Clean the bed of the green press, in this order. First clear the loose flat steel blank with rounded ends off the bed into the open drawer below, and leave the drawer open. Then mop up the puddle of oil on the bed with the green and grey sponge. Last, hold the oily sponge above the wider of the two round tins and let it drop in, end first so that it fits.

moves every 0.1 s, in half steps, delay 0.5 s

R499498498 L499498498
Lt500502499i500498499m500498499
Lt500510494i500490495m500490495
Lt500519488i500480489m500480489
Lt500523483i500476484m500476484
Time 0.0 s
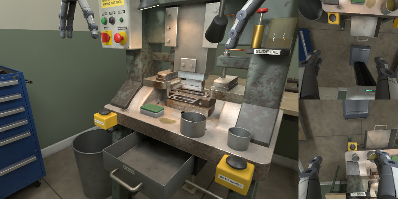C519 R558504332500600499423501563126t500425646i512574647m488574647e543451314 L450499390500600501578500437126t500575645i512426647m488426647e442448367

Lt500518485i500481486m500481486
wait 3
L499498498
L506506498500506500500
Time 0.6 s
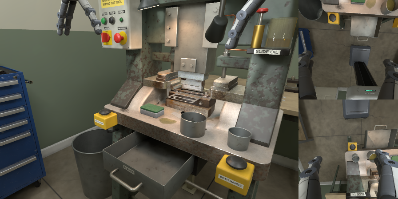C519 R559504332500600499423501563126t500425646i512574647m488574647e543451314 L450499390500600501578500437126t500595632i512406635m488406635e442448367

L512516498502514499500
L523530501502524499500
L532542500502534499500
L545558502504544499500
L551568503504552499500
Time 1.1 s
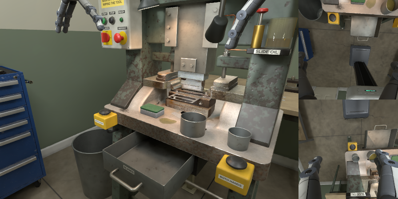C519 R559504332500600499423501563126t500425646i512574647m488574647e543451314 L450499390500600501578500437126t500602626i512400630m488400630e442448367

L558574503504558501500
L559578502506560498500
L560580504506560498500
L558578504506560498500
L561578506506562498500
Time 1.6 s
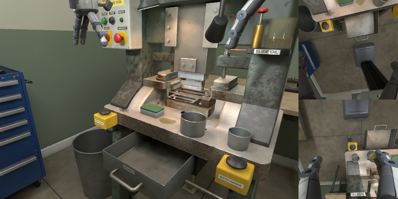C519 R559504332500600499423501563126t500425646i512574647m488574647e543451314 L457508390501600502560501420126t500602626i512400630m488400630e447456367

L561578506504562499500
L564580511504560499500
L569580518506560498500
L571580524506558498500
L571578526504556499500
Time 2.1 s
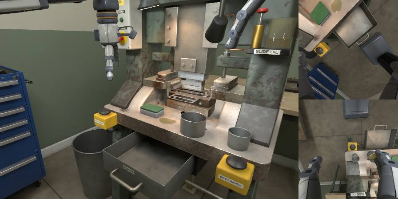C519 R559504332500600499423501563126t500425646i512574647m488574647e543451314 L473529392502600505512505401126t500602626i512400630m488400630e459473367

L572574527504554499500
L570572530506554498500
L569572531506552498500
L566568529504550499500
L558558523504544499500
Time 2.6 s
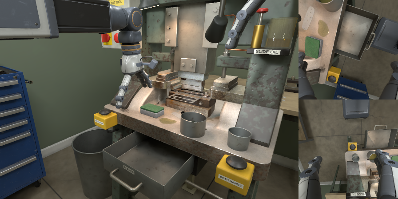C519 R559504332500600499423501563126t500425646i512574647m488574647e543451314 L492553397506600506454509411126t500602626i512400630m488400630e472490371

L546546519504536499500
L529532512501524497500
L517518507501514497500
L507506502502506499500
hold
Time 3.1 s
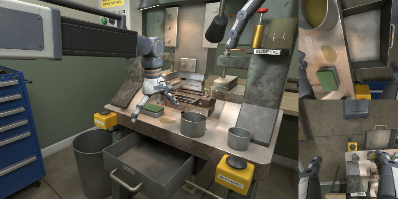C519 R559504332500600499423501563126t500425646i512574647m488574647e543451314 L509570404509599506422511438126t500602626i512400630m488400630e487506380

hold
hold
hold
hold
L497494499
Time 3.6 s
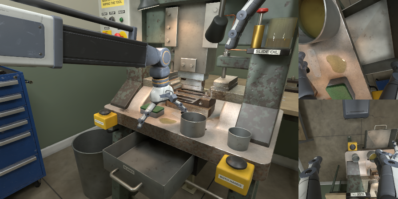C519 R559504332500600499423501563126t500425646i512574647m488574647e543451314 L516579407511599506411512455126t500602626i512400630m488400630e494513384

hold
hold
hold
L505506509499504498500
L512518519499508498500
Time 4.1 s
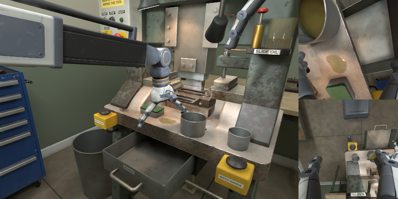C519 R559504332500600499423501563126t500425646i512574647m488574647e543451314 L516579407511599506411512455126t500602626i512400630m488400630e494513384

L520530531501512497500
L524534534501512497500
L520532531501510497500
L516530524501508497500
L509524514501506497500
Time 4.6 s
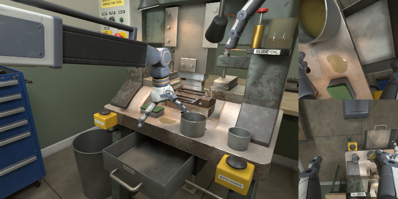C519 R559504332500600499423501563126t500425646i512574647m488574647e543451314 L517579408511599506411513456126t500602626i512400630m488400630e494514384

L503516503
Li500497498m500497498
L499506496
L499504498
hold
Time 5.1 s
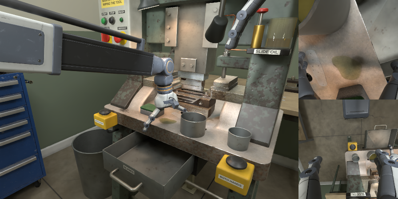C519 R559504332500600499423501563126t500425646i512574647m488574647e543451314 L522588416514599505407514465126t500602626i512400630m488400630e498521393

L497500497499500504500
L491496492498500507500
L482492485498500507500m500502502
L475492481i500502502
L472492479i500503502m500503502
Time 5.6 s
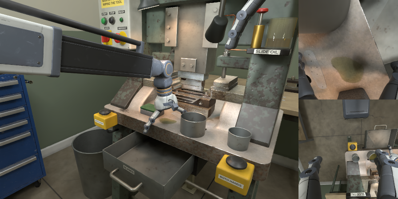C519 R559504332500600499423501563126t500425646i512574647m488574647e543451314 L522590416515599505407516466126t500602626i512396627m488396627e498523393

L478486484499500503500i500503502m500503502
L487478492499498503500i500503502m500503502
L491480505499488503500m500501500
L491488518500476500500i500499499m500499499
L490496526500468500500i500498499
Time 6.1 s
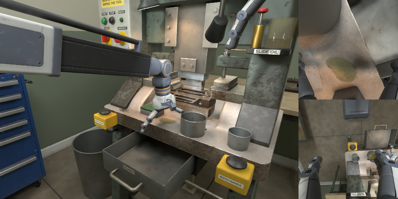C519 R559504332500600499423501563126t500425646i512574647m488574647e543451314 L519589414513599505407514466126t500602626i512396627m488396627e496522391

L486500530500464500500m500497498
L484500530500460500500i500499499
L484502528502460499500
L486502528502462499500
L485502526502464499500
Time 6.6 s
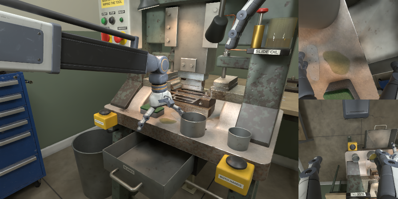C519 R559504332500600499423501563126t500425646i512574647m488574647e543451314 L516586415511599505411512456126t500602626i512400630m488400630e494520391

L488502523500470500500
L492504515500478500500
L499506504500492500500
L504506494500506500500
L513502483500516500500i500498499
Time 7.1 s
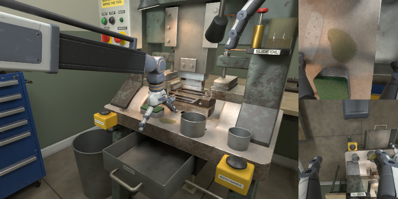C519 R559504332500600499423501563126t500425646i512574647m488574647e543451314 L512587423509599509431513428126t500602626i512399629m488398629e492521396

L520500477498524501500
L524500476499528503500
L523500480499528503500
L518500484500522500500i500502501
L511500488498516501500
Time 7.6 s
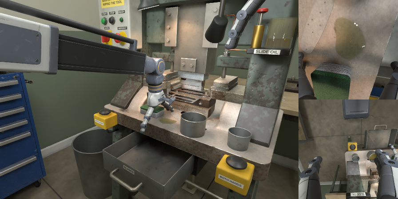C519 R559504332500600499423501563126t500425646i512574647m488574647e543451314 L512588425508599510439513422126t500602626i512398629m488397628e492522398

L506498492498510501500i500502501
hold
Lm500502501
L499500498
hold
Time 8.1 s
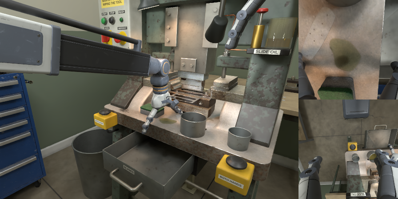C519 R559504332500600499423501563126t500425646i512574647m488574647e543451314 L517589420510599509424513436126t500602625i512397628m488397628e496522395

L499500496499506503500
L499502496499514503500m500499500
L501502496500524500500m500499499
L503502495500532500500i500499499
L505500488499532503500
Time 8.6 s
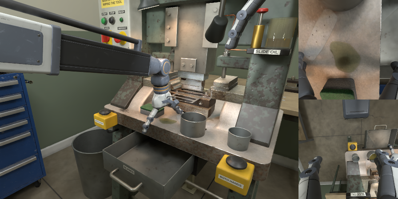C519 R559504332500600499423501563126t500425646i512574647m488574647e543451314 L518588420511599508422514438126t500602625i512399629m488399629e496522395

L505498482497528505500
L506498473497522505500i500499499
L504500467499516503500
L501500464499512503500m500499499
L495500466499510503500i500499499
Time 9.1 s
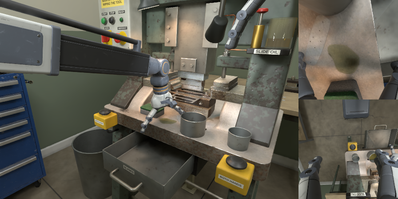C519 R559504332500600499423501563126t500425646i512574647m488574647e543451314 L518589420513599507415515450126t500602625i512399629m488398629e495522395

L488500468499508503500
L481498474499506503500
L484486484i500499499
L492476496499498503500m500499499
L494480506500486500500m500499499
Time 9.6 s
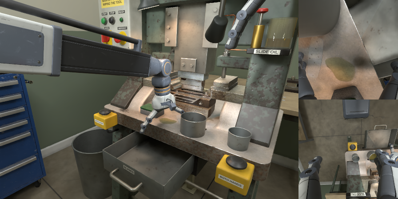C519 R559504332500600499423501563126t500425646i512574647m488574647e543451314 L519588413513599505407513465126t500602625i512398629m488398629e496522391

L489492512500474500500
L486500515500466500500i500499500
L486500515500462500500
L486500515500462500500
L486502515500462500500
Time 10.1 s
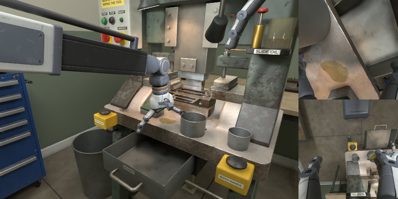C519 R559504332500600499423501563126t500425646i512574647m488574647e543451314 L517586409512599504406512467126t500602625i512398629m488398629e494520386

L486502515500464500500i500501500
L487502512500466500500
L488502510501474502500
L494506506501484502500
L503506503500498500500
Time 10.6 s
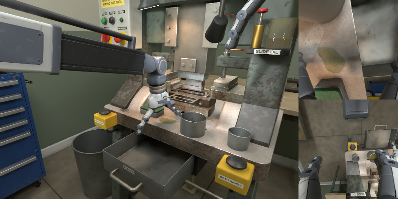C519 R559504332500600499423501563126t500425646i512574647m488574647e543451314 L513586413510599507421512440126t500602625i512397628m488398629e492520388

L511504503502510499500
L520504502500522500500
L526502502500530500500
L524500503498534501500
L520500502499532503500
